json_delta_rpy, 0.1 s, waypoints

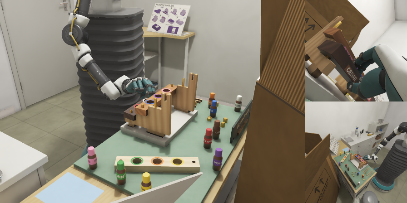R 320 -485 81, 54 -75 -38, 43 -15 89, 19, tips 15 29 125, 24 65 126, 6 62 126, -10 43 56, -22 42 51. Base. Camera 547 -1372 513, -21 88 -43, 97 23 0

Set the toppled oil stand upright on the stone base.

{"arm": {"position": {"x": 0.7, "y": -1.3, "z": -2.5}, "rotation": {"roll": 0.4, "pitch": 1.3, "yaw": 0.0}, "grip": 0.24, "thumb": {"thumb_x": 0.0, "thumb_y": -3.0, "thumb_z": 0.0}, "index": {"index_x": 0.0, "index_y": 3.1, "index_z": 0.0}, "middle": {"middle_x": 0.0, "middle_y": 3.0, "middle_z": 0.0}, "ring": {"ring_x": -0.1, "ring_y": 0.2, "ring_z": -0.1}, "little": {"little_x": 0.5, "little_y": -0.4, "little_z": 0.3}}, "base": {"forward": 0.0, "left": -0.3, "turn_left": 0.0}}
